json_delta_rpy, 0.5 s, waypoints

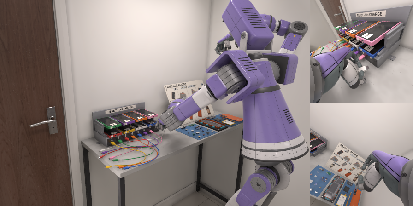R 400 -274 1331, 0 0 -100, 100 0 0, 11, tips 17 28 106, 17 66 108, 6 43 74, -10 40 66. L 514 119 885, 31 -15 -94, -38 -92 2, 5, tips 18 -33 106, 19 -60 108, 6 -45 63, -10 -43 56. Base. Camera -479 1000 1428, 74 -61 -27, -63 -77 1

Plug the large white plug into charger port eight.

{"right": {"position": {"x": 0.6, "y": 0.0, "z": 0.6}, "rotation": {"roll": 0.0, "pitch": 0.0, "yaw": -0.1}, "grip": 0.11, "thumb": {"thumb_x": -0.5, "thumb_y": 0.0, "thumb_z": -1.2}, "index": {"index_x": -0.1, "index_y": 0.1, "index_z": 0.0}, "middle": {"middle_x": -0.5, "middle_y": 0.3, "middle_z": -0.1}, "ring": {"ring_x": -0.1, "ring_y": -0.2, "ring_z": 0.7}}, "left": {"position": {"x": 14.5, "y": 11.4, "z": -14.0}, "rotation": {"roll": 0.2, "pitch": -0.1, "yaw": 19.1}, "grip": 0.00, "thumb": {"thumb_x": 0.1, "thumb_y": -3.1, "thumb_z": -1.2}, "index": {"index_x": 0.3, "index_y": 3.9, "index_z": -2.3}, "middle": {"middle_x": 0.0, "middle_y": 1.2, "middle_z": 0.2}, "ring": {"ring_x": 0.0, "ring_y": 0.5, "ring_z": -0.1}}, "base": {"forward": 0.2, "left": -0.1, "turn_left": 0.0}}
